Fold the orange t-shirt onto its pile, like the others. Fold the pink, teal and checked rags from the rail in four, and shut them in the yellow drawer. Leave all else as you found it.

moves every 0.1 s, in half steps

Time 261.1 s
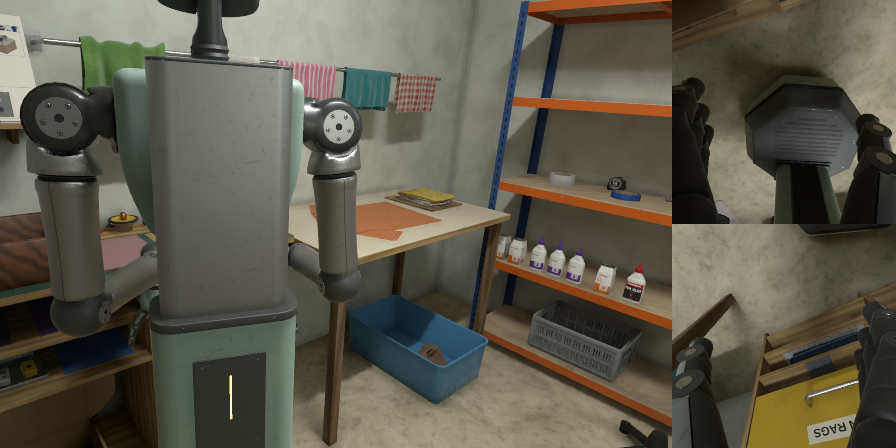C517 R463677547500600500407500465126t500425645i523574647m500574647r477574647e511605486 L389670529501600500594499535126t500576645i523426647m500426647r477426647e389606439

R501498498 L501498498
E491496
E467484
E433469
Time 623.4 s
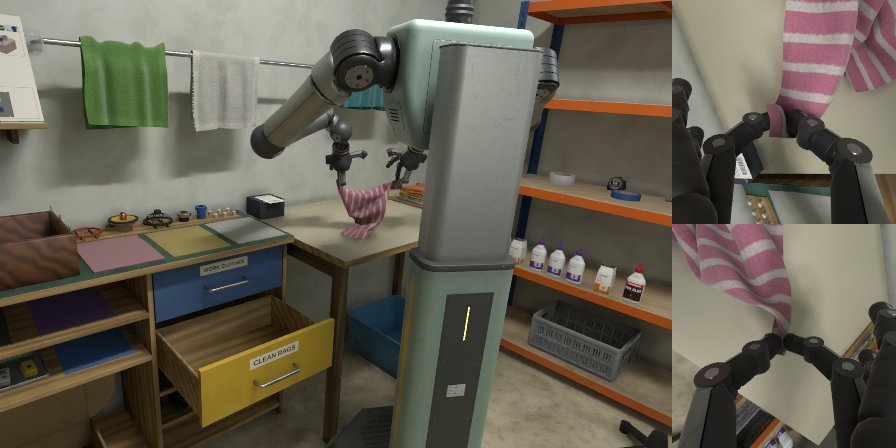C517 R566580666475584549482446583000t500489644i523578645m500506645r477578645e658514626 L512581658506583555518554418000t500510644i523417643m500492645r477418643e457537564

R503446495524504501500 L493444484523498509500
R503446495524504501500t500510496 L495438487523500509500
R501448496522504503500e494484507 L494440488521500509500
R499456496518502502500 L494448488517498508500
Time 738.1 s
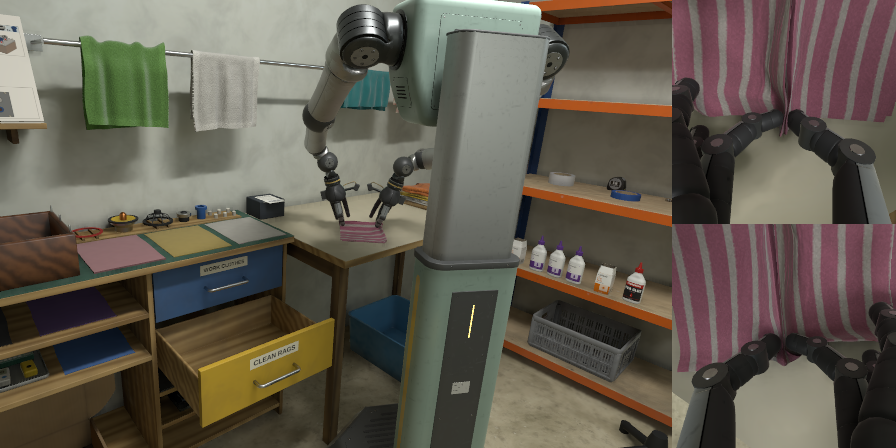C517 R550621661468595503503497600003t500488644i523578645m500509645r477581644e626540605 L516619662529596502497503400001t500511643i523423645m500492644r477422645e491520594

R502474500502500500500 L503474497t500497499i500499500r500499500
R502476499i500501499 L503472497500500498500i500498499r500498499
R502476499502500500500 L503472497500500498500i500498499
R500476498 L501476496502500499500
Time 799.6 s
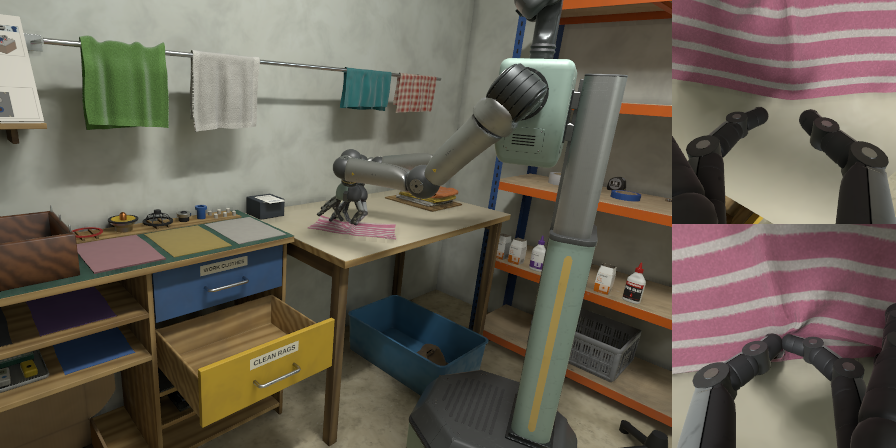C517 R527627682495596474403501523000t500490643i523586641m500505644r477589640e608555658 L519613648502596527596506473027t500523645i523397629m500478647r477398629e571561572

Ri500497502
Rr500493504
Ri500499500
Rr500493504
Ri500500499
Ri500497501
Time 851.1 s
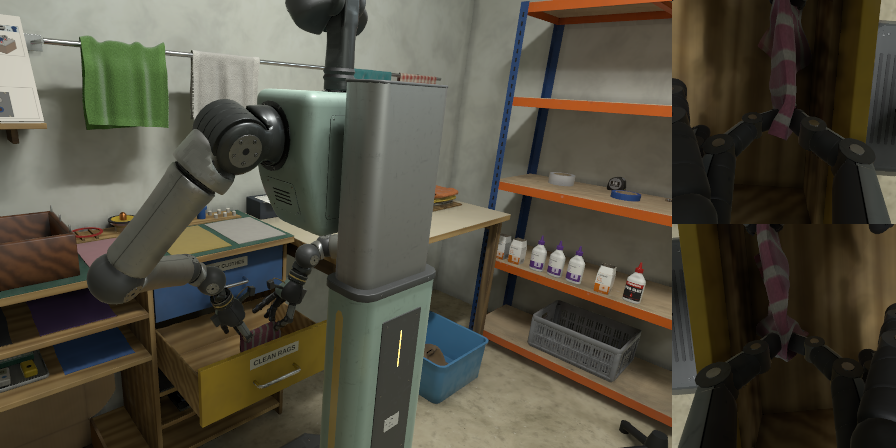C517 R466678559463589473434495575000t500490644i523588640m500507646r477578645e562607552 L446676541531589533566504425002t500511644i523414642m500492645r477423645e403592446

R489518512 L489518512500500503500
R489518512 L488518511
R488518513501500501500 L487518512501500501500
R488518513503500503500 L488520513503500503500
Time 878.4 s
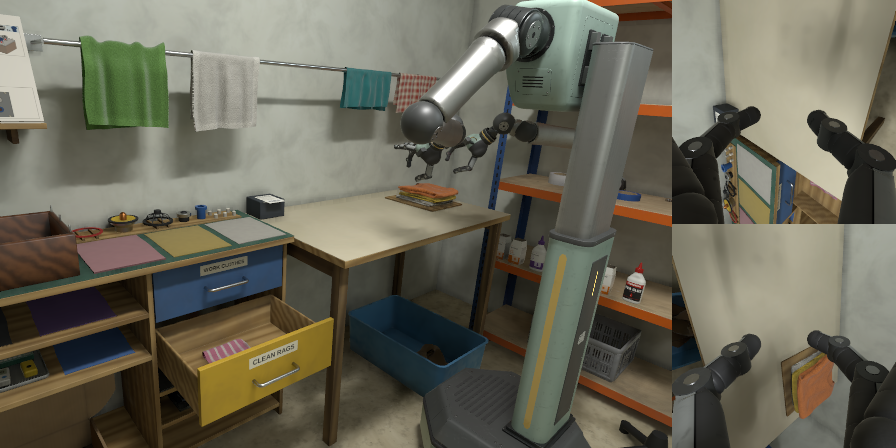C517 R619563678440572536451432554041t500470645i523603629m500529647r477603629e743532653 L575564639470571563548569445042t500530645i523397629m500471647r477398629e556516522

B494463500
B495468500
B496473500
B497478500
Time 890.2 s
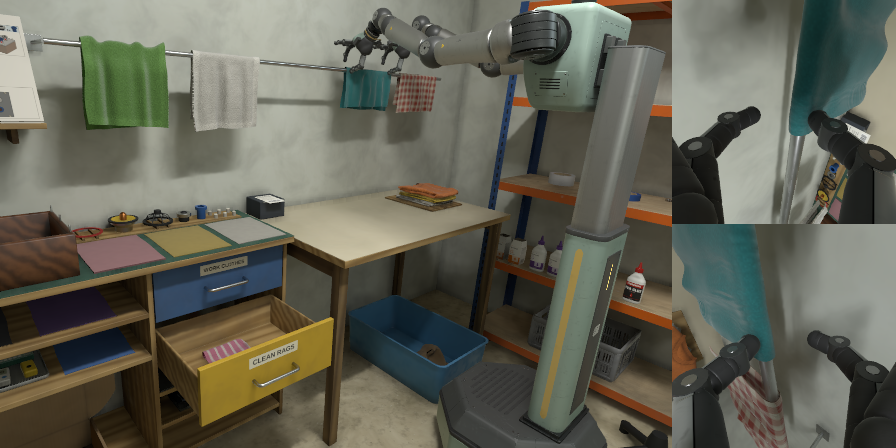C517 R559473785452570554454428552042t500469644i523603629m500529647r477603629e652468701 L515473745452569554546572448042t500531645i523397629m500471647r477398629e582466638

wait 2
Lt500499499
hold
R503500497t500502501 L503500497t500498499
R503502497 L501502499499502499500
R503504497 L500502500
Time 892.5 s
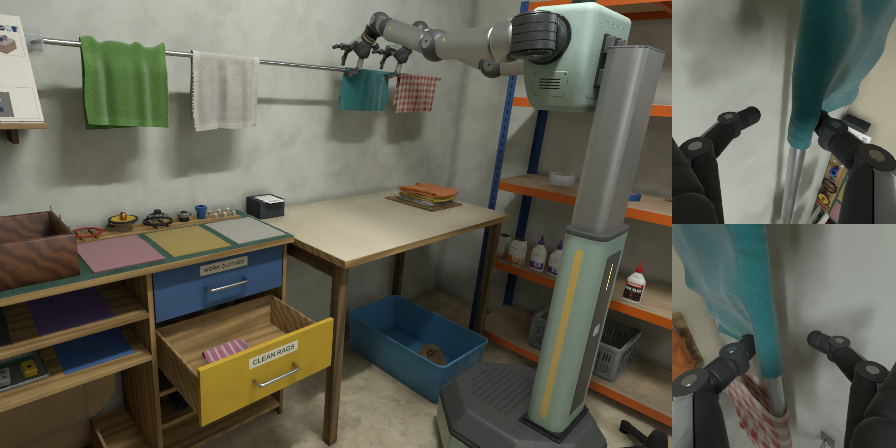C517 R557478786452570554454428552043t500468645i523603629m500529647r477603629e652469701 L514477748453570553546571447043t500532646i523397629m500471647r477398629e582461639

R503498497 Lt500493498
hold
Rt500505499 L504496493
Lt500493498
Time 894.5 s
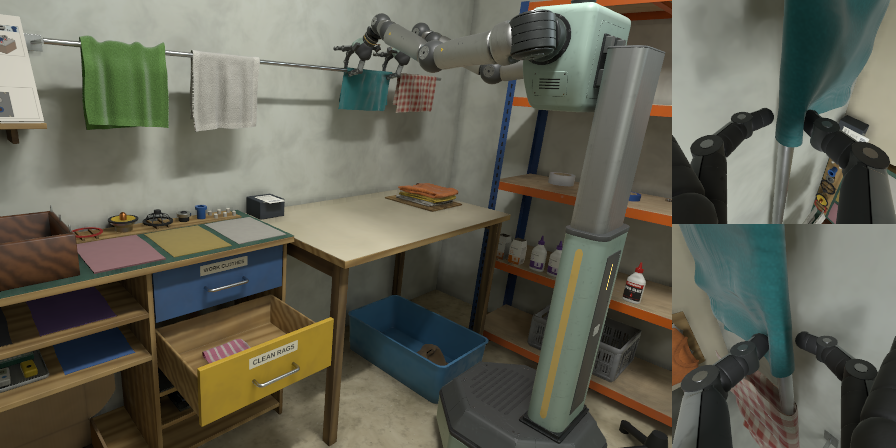C517 R559480785452569554454428552021t500479645i523600631m500517646r477601631e653474701 L515478746453569554546572448021t500523644i523400631m500484645r477399631e582470637

R505502494t500502499 L507500493t500496500m500501501
Rt500505498i500500499m500493498r500499500 Lt500495500r500498499
Rt500506498i500497503m500491497r500496503 Lt500498500m500499500
Ri500495504r500494505 Lt500497499i500502502m500505498r500502502
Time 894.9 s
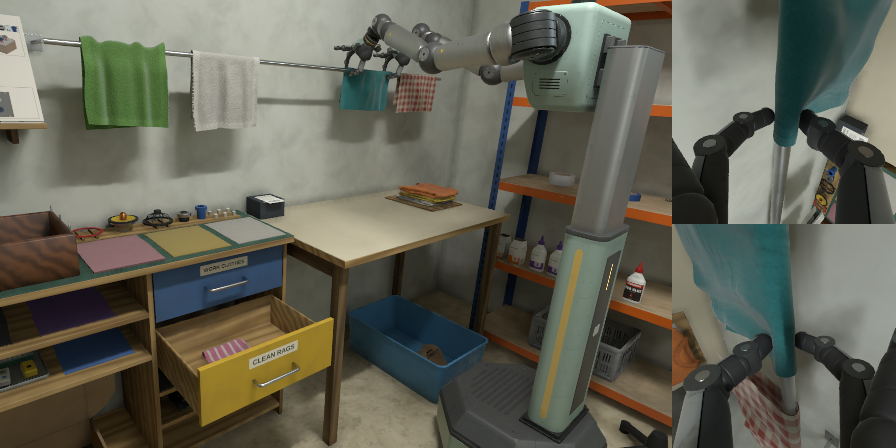C517 R559481784452569554454428552017t500481644i523598633m500516646r477597634e653475701 L516479745453570554547572448018t500520645i523397629m500484646r477396628e582471637

R504498496i500495503r500496503 Lt500495498i500506505m500509497r500506505
Ri500496503r500498501 Li500506505r500507506
Ri500494504r500499501 Li500506505m500507498r500505504
Ri500493504 Li500506505r500503502
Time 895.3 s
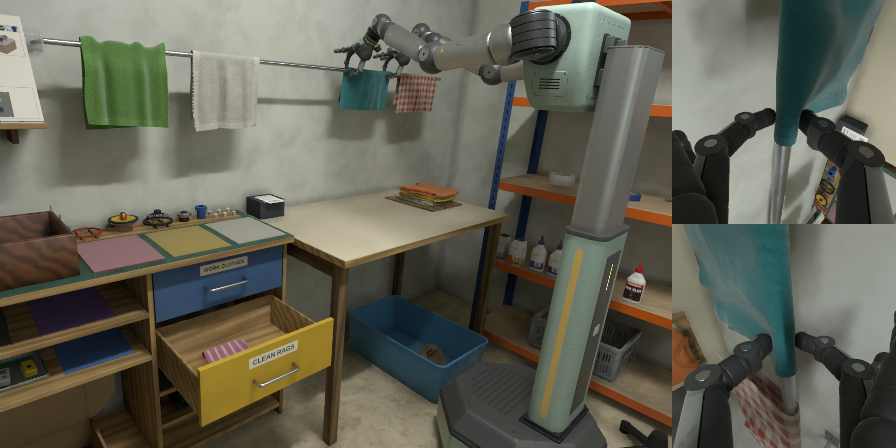C517 R559481784452569554454428552017t500481645i523593637m500516646r477590639e653475701 L516479745453570554547572448016t500520645i523402633m500486646r477405636e582471637

Ri500495503r500502499 Li500506505r500502501
Ri500496502 Li500507505r500501500
Ri500495502 Li500504503
Li500501501
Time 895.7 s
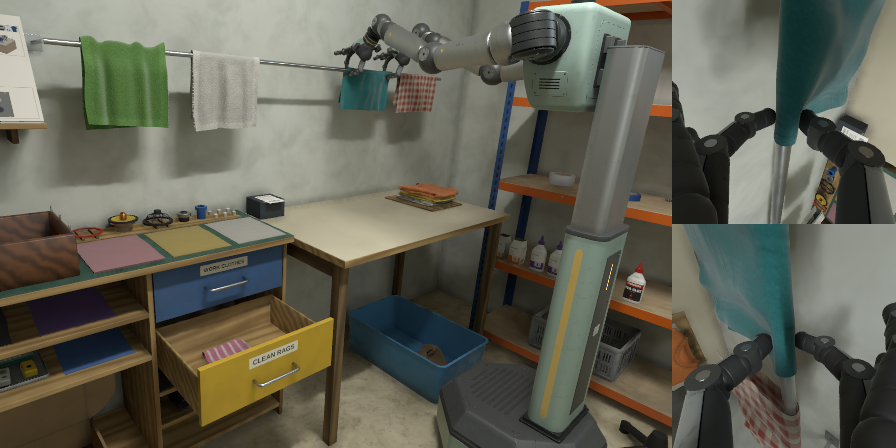C517 R559481784452569554454428552017t500481645i523586641m500516646r477591639e653475701 L516479745453570554547572448016t500520645i523409639m500486646r477412641e582471637

Ri500497502 Li500501500
Rt500507498i500498501m500488496r500499501 Lt500492497i500500499m500510496r500496497
R506496497t500508497i500497502m500487495r500498501 L505496494i500501500m500511496r500497498
R507496495i500496502
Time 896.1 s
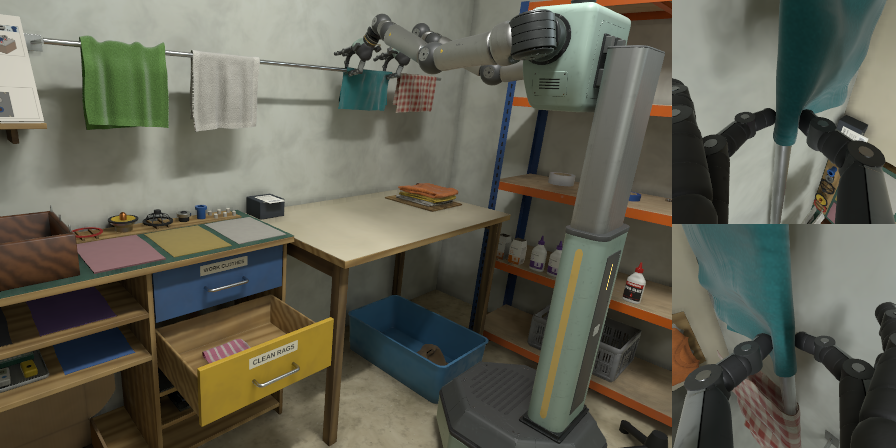C517 R559481784452570554454428552016t500482645i523581643m500516646r477590639e653475701 L516479745453569554547572448016t500519644i523414642m500486646r477414642e582471637

L505496491i500497498r500497498
R507494493 L505494491
Rr500503498 L507494493m500512496
R507494493i500499500 L508492491
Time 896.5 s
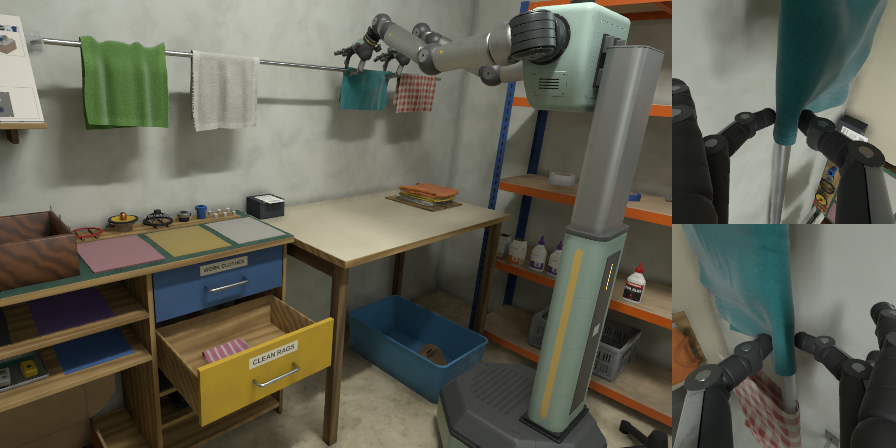C517 R559480784452570554454428552016t500482644i523579645m500516646r477585643e653476701 L516479745453570554547572448016t500519644i523414642m500486646r477414642e581472637

R507494493 Li500497498
R507492493 L505494491t500492497m500512495
R507492493 L505494491
R507494493
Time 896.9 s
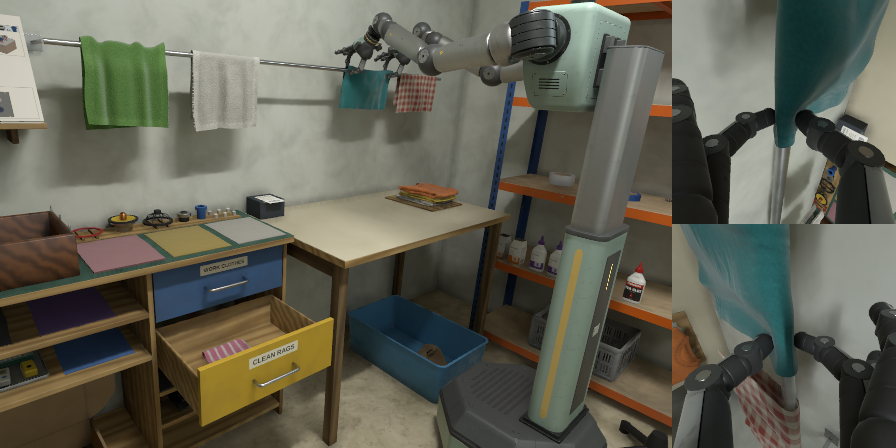C517 R560480784452570554454428552016t500482644i523578645m500516646r477585642e653476701 L516478744453569554546572448015t500519644i523414642m500487646r477414642e581472637

R505496494 L504498496t500492498
L503502497
R501504501t500504499 L501504499
R503504500m500493498 L500504497t500496499m500507498
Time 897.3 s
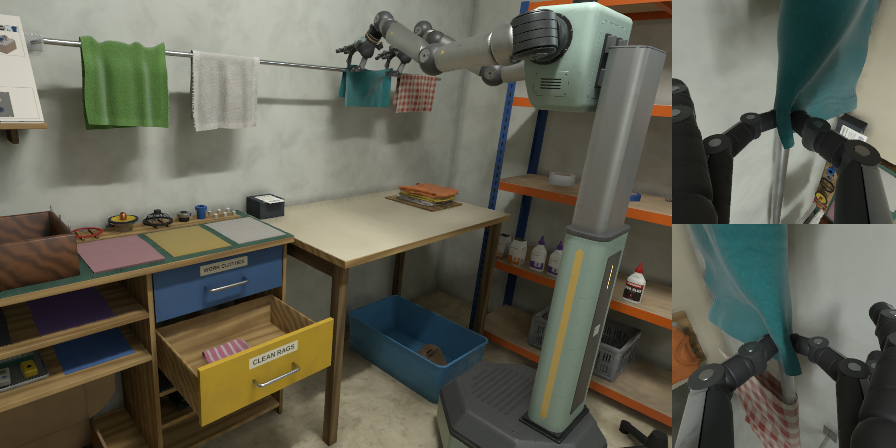C517 R560478783452569554454428552005t500487642i523578645m500509644r477585642e653476701 L517476743453569555546572449005t500514643i523414642m500491644r477414642e581472637

Lt500496499
R501502499m500493498 L503502497
R503502497m500492497 Lt500496499m500508497
R503502497t500503499 L501502496t500496499
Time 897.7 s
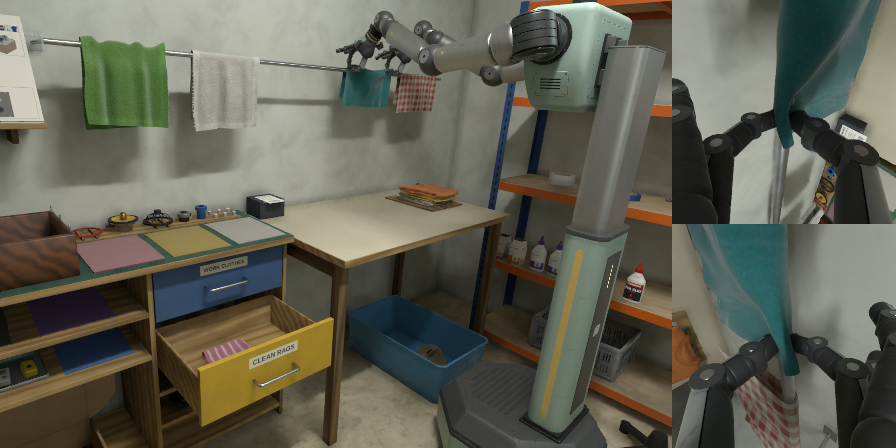C517 R561478783452569554454428552003t500488642i523578645m500509644r477585642e653477701 L517476743453569555546572449004t500513643i523414642m500492644r477413642e581473637

R504500498 L501500496
R504500496 L504500496m500508497
R504500496 Lt500495499r500498499
R504498496 L503500494m500508497
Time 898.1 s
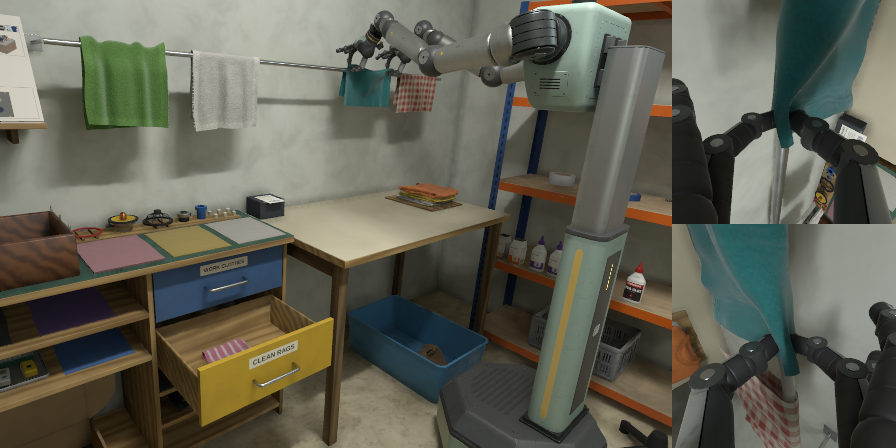C517 R561478782452569554454428552003t500488642i523578645m500509644r477586642e653477701 L517476743453569554546572449003t500513643i523414642m500492644r477413642e581473637

L503498494
R504498496 L504498496m500509497
R505498494 L504496496t500495498
R505496494
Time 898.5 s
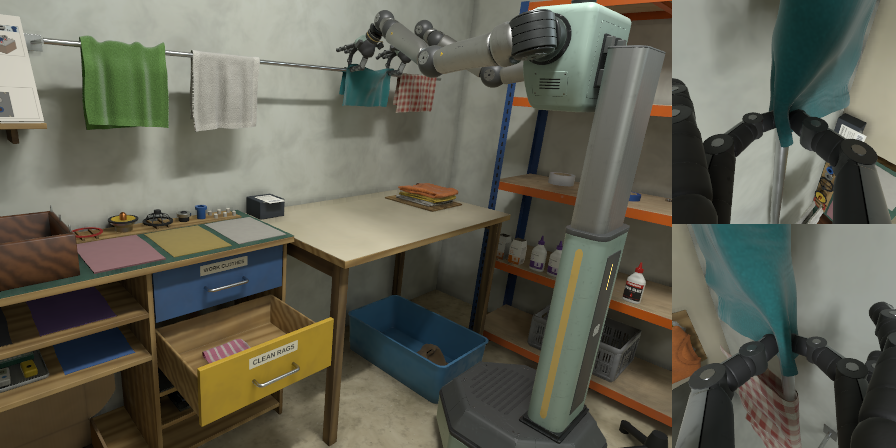C517 R561478782452569554454428552002t500488643i523578645m500508644r477586642e654478701 L518476743453569554546572448002t500513644i523414642m500493644r477412641e581474636

Rt500504499 L503498494m500508497
R503496497 L504498496t500494498m500508497
R503496497m500494498 L504496496
R504496496
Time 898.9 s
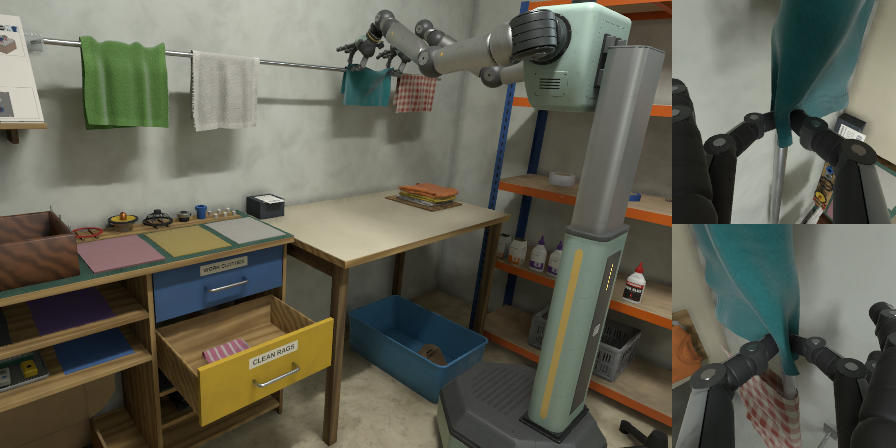C517 R561477782452570554454428552001t500488643i523578645m500507644r477586642e654478701 L518475742453569554547572448001t500512644i523414642m500494644r477412640e581474636

Rm500493498 L503496494m500508497
R506496497t500504499 L504496493
R505494494 L505496494t500494498
Rm500493497 L504496496
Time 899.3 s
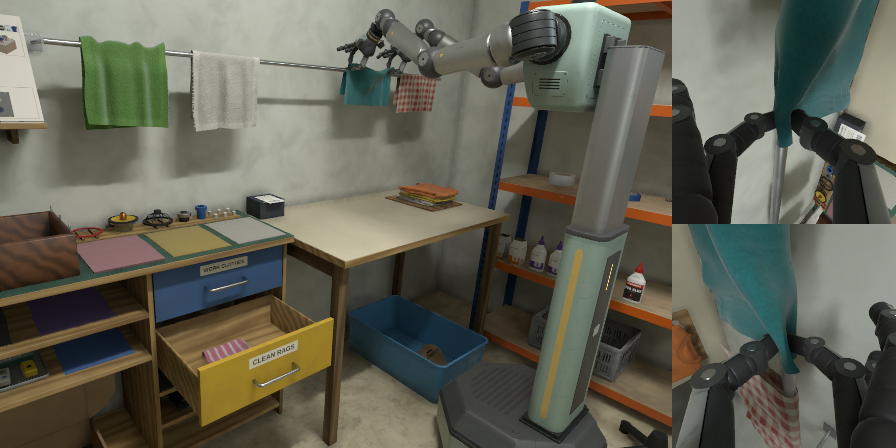C517 R562477782452569554454428552001t500488643i523578645m500507644r477586642e654478701 L518475742453569554546572448001t500512644i523414642m500494645r477412640e581475636

R504496496t500505498 L504496496
R504496496m500492497 L505496494m500509496
R504496496 L505496494
R505496494
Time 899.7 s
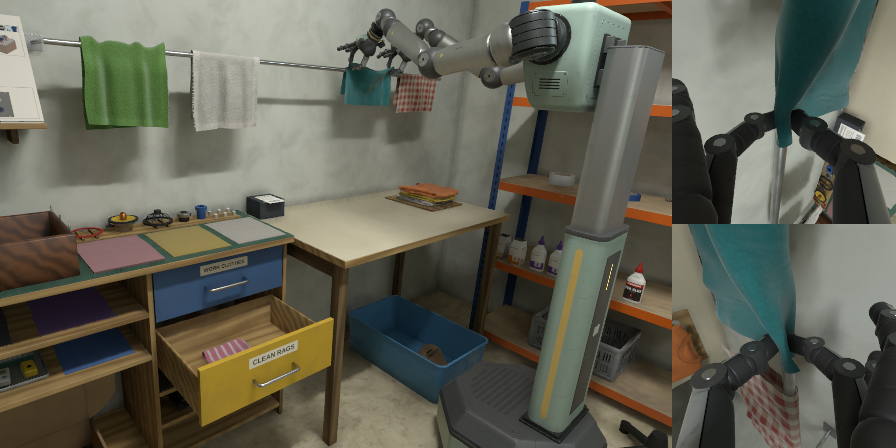C517 R562477781452569554454428552001t500488643i523578645m500506644r477586642e654478701 L519475742453570554547572448000t500512644i523414642m500494645r477412640e581475636

L503496494
R504496496t500506498
L504496496
hold
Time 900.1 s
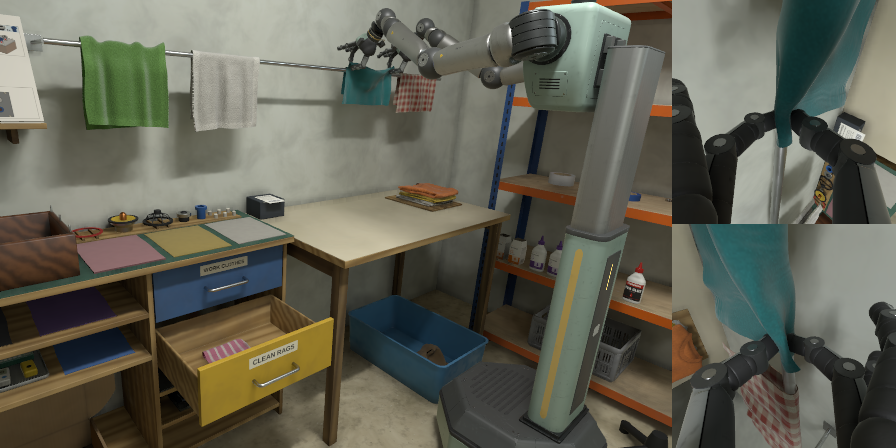C517 R562476781452569554454428552001t500488643i523578645m500507644r477586642e654479701 L519474741453570554547572448000t500512644i523413642m500494645r477412640e581475636

hold
hold
hold
hold
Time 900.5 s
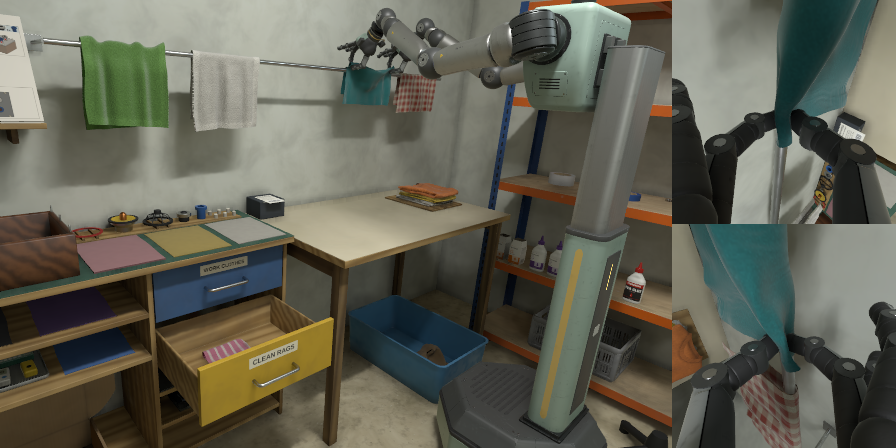C517 R562476781452569554454428552001t500488643i523578645m500507645r477586642e654479701 L519474742453569554547572448000t500512644i523413642m500494645r477412640e581475636

hold
hold
hold
hold
hold
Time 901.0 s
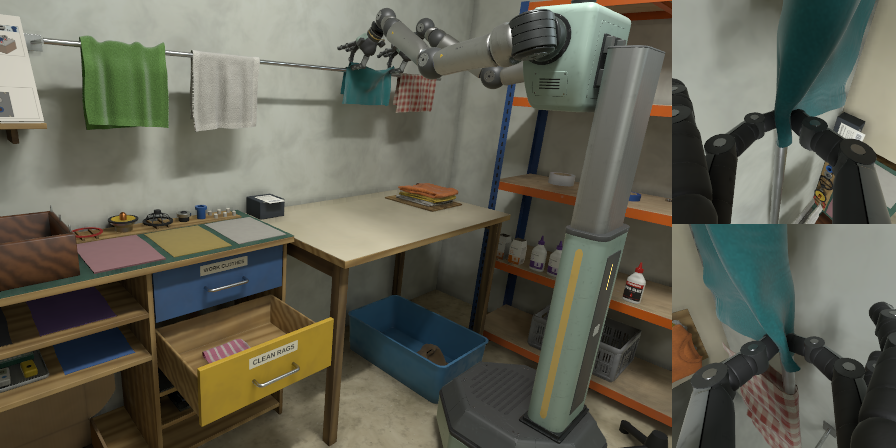C517 R562476781452569554454428552001t500488643i523578645m500507645r477586642e654479701 L519474742453569554547572448000t500512644i523413642m500494645r477412640e581475636

hold
hold
hold
hold
R511488491503500503500t500507498m500490496 L508488488503500506500t500492497m500510495
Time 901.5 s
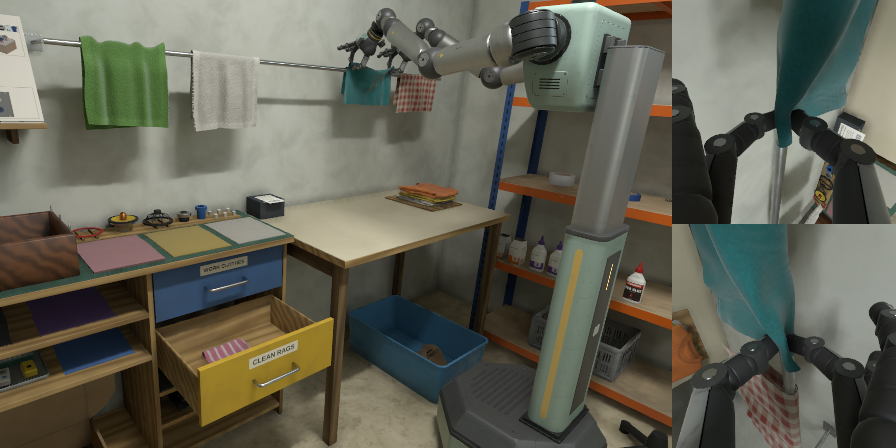C517 R562476781452569554454428552001t500488643i523578645m500507645r477586642e654479701 L519474742453569554547572448000t500512644i523413642m500494645r477412640e581475636

R518478484507500507500t500508497m500489495 L515478481508498510500m500512495
R526470477513500512500 L521472473512498511500t500491497
R531466471516500515500t500508497m500488495 L528468469515500513500
R534470468516500515500 L531470466515500516500t500491496
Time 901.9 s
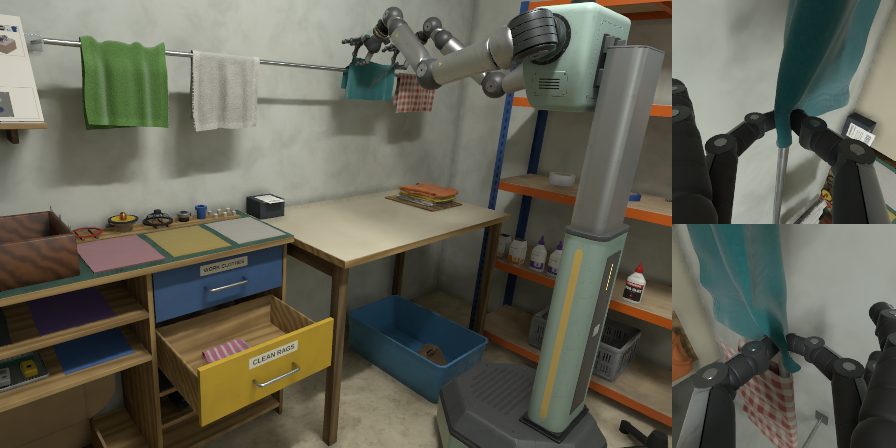C517 R566471777447561559459421545001t500488644i523578645m500507645r477586642e658489700 L523469737447561559541580455000t500512644i523413642m500494645r477412640e580485632

R532476467516500515500 L531476466515498516500m500513494
R532484467516500515500t500509497 L529484464516498515500t500491496
R535488467516500515500 L531488463516500515500
R534490466516502515500m500487494 L532490462516500515500
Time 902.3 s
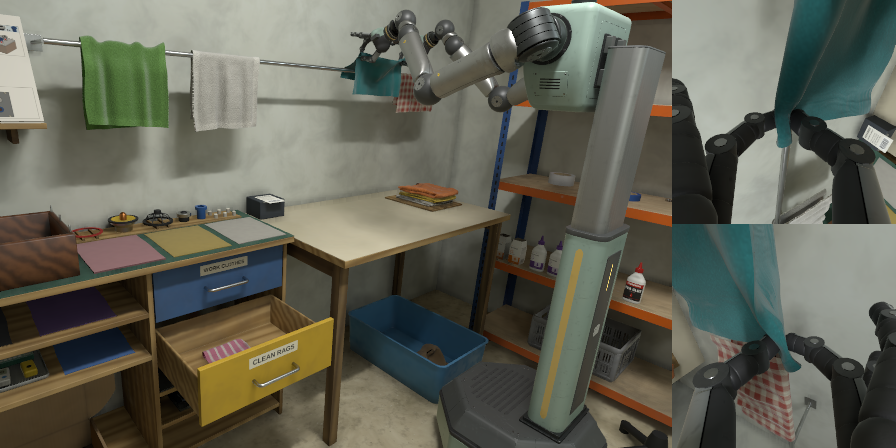C517 R572467770441549565467413536001t500489644i523578645m500507645r477586642e665501699 L528465730441548565533588464000t500512644i523413642m500494645r477412640e577497624

R535490464516502515500 L533492460516500515500
R536492463516500515500 L535494461516500515500
R536496463515500513500t500509496 L535496461516500515500
R536502460513500512500 L536502460512500514500
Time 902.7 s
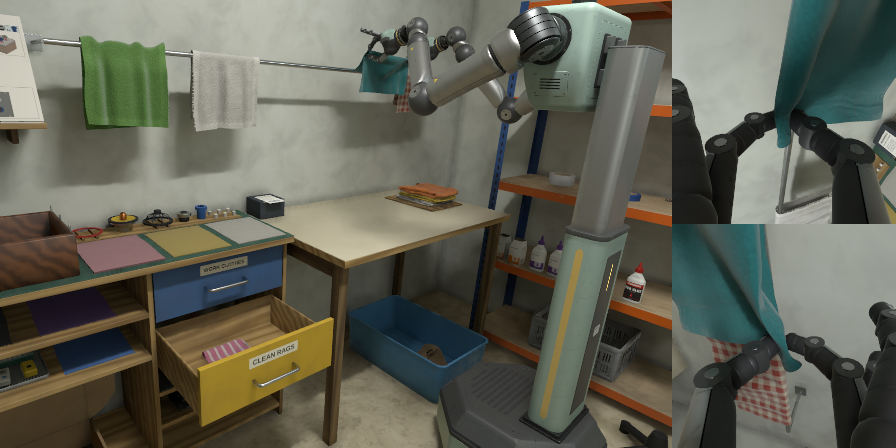C517 R579465763437534570478406525000t500489644i523578645m500507645r477586642e676511700 L535463723436533570522594476000t500512644i523413642m500494645r477412640e571504612

R537508458512500511500 L535508459509500511500
R540518455509500508500 L536516460509500508500
R536524457507500507500 L536524460507500507500
R531530463509500508500 L532532464507500507500
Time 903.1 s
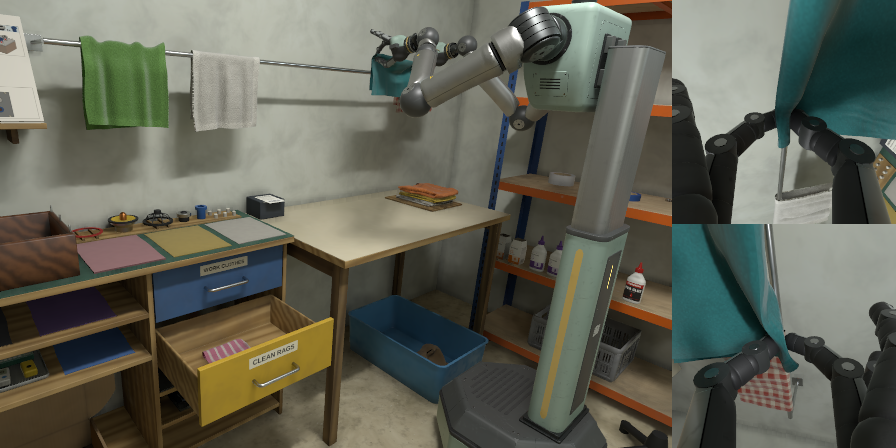C517 R588469753435522572485403517000t500489644i523578645m500507645r477586642e690517703 L543467713434522572514598484000t500512644i523413642m500494645r477412640e563504598

R523532475507500507500 L525534472507500507500
R512536487504498504500 L520534481504498504500
R504540496501496501500 L515538486501496501500
R500542500500494500500 L511542491500494500500
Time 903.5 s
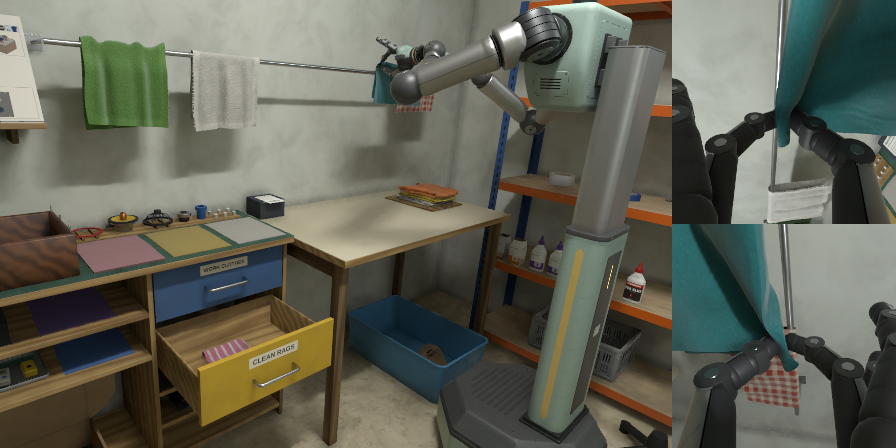C517 R591477750433518572488402513000t500489644i523578645m500507645r477587642e700521703 L547475708432517572511599487000t500512644i523413642m500494645r477412640e554495590

R499546501499494499500 L511546491499494499500
R500550500499494499500 L511550491499494499500
R500554500500494500500 L511554491499494499500
R500556503500494500500 L510556492500494500500
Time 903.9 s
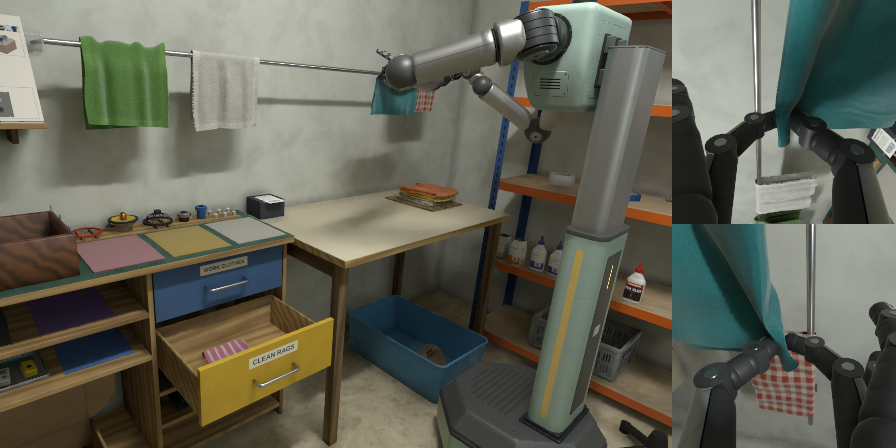C517 R590488750430518569487402513000t500489644i523578645m500507645r477587642e704528696 L549486707429518568513598488000t500512644i523413642m500494645r477412640e550484591

R497558503500494500500 L511558494499494499500
R497554503500494500500e521512486 L508556497499494499500
R497554503499494499500e519508490 L507556495499494499500
R497552503498494496500 L506552497499494499500
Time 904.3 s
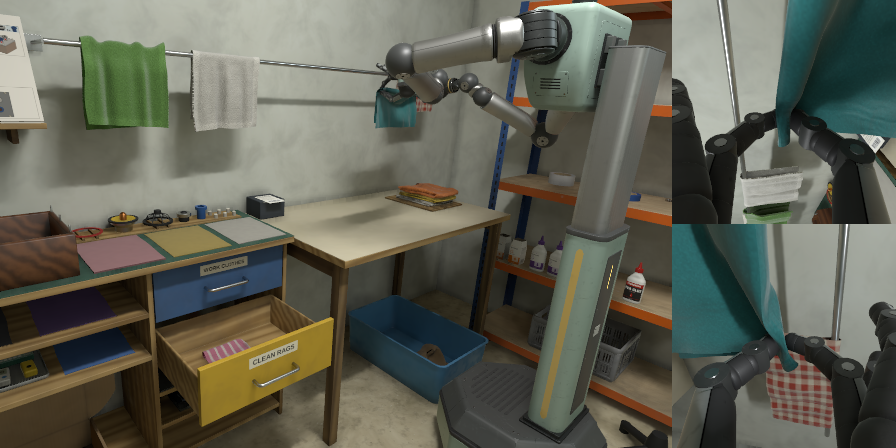C517 R589500751427519565486402513000t500489644i523578645m500507645r477587642e709531692 L549499706426519565514598488000t500512644i523413642m500494645r477412640e551477597

R497550503498494496500 L506552497497494497500
R497548503497494494500 L504550496495494493500
R494548503495494493500 L504550496494494492500
R494548503495494493500 L503550497494494492500
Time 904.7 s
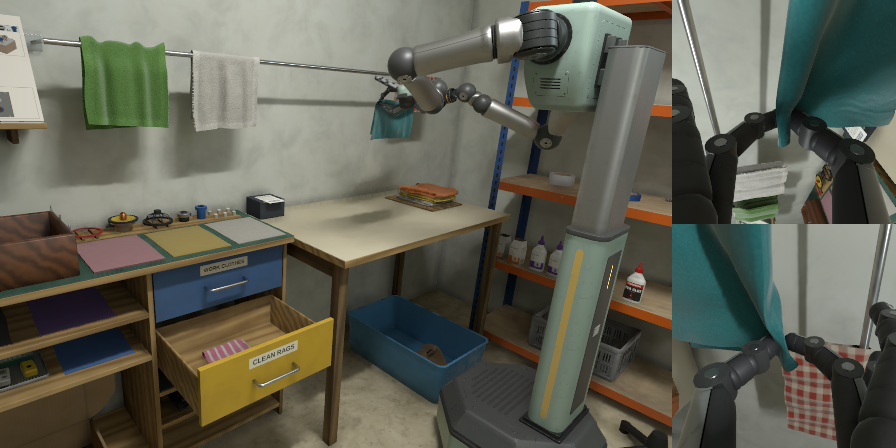C517 R588512752425524562481403515000t500489644i523578645m500507645r477587642e711533690 L549510706424524561519597485000t500512644i523413642m500494645r477412640e553481600

R492548503495494493500 L503548497495494493500
R493548505494494492500 L503548497495494493500
R492546506494494492500 L501548499495496493500e511542497
R490548505495494493500 L503550497495496493500
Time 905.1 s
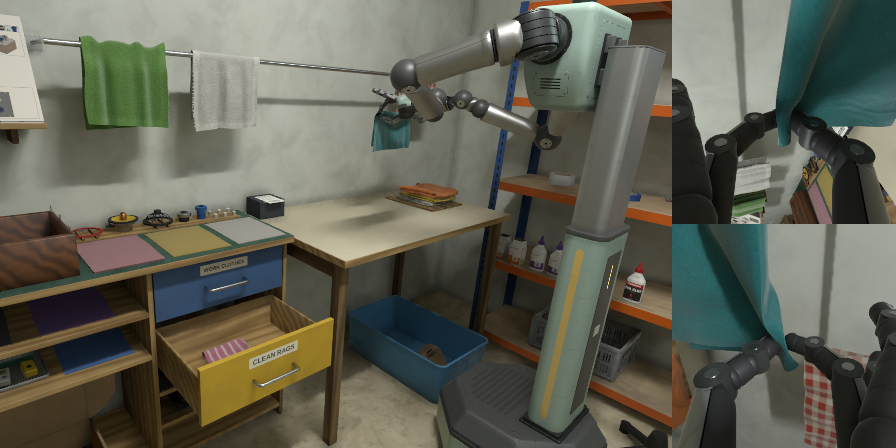C517 R586521753424530558476404517000t500489644i523578645m500507645r477587642e711533689 L549520706423529557524596483000t500512644i523413642m500494645r477412640e555488600

R489548503495494493500 L500548497495494493500
R489546506495494493500 L500546497497494492500
R489546509495494493500 L500548497495494493500
R488546508494494492500 L499548499495494493500
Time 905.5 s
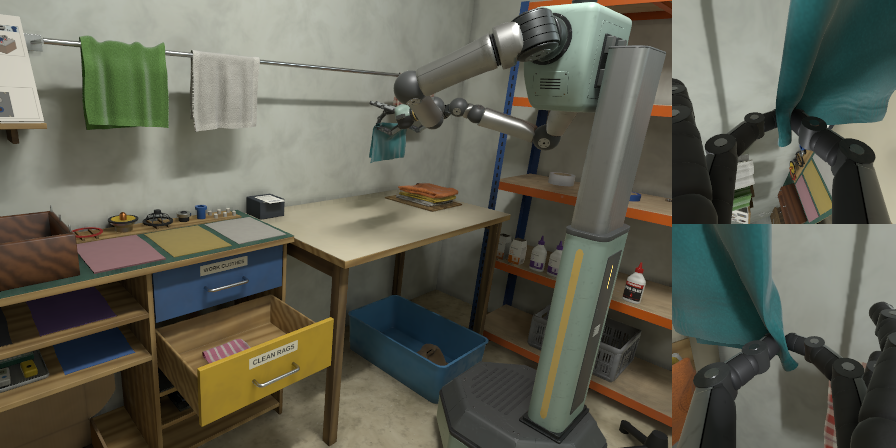C517 R584533755423536553470407519000t500489644i523578645m500507645r477587642e709533690 L549531706423535553530594481000t500512644i523413642m500494645r477412640e559497600

R486546506494494492500 L500546500495494493500
R486546506495494493500 L499548499497494492500
R485546508495494493500 L497548500497496492500
R485544508495494493500 L497546500495496493500
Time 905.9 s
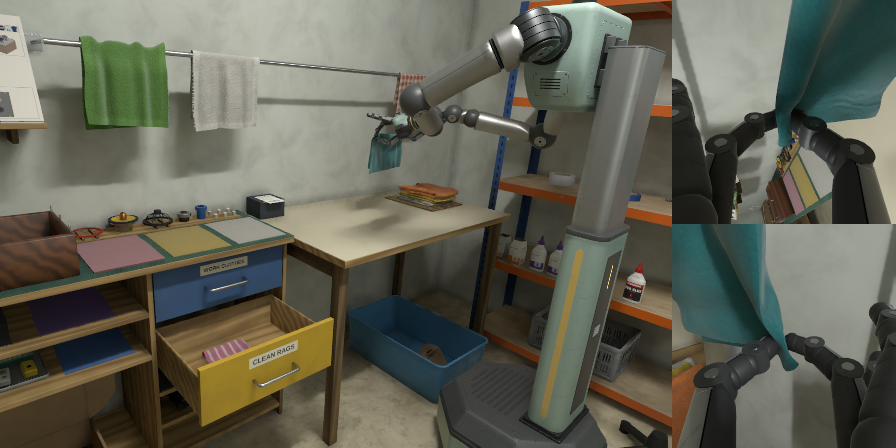C517 R580545757423543548463410522000t500489644i523578645m500507645r477587642e705532691 L548543707423542548537591479000t500512644i523413642m500494645r477412640e564506599

R482546508495494493500 L496546502495494493500
R482548508495494493500 L496546502495494493500
R482546508495494493500 L496546502495494493500
R483546509495494490500 L494546503495494493500
